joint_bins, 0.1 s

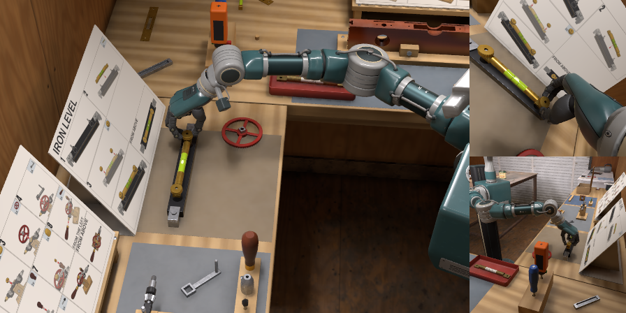R joints 92 19 -82 54 83 -61 4, 747 -27 64, 1 0 -100, 86 52 0, 20, tips 15 29 124, 24 65 125, 6 63 125, -10 43 56, -22 42 51. Torso joints 565. Base. Camera 29 1102 1426, 31 -60 -74, -89 -45 -1

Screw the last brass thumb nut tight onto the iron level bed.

124 124 136 133 98 112 171 14 128 128 128 128 128 128 128 128 128 128 128 128 128 128 128 129 128 128 128
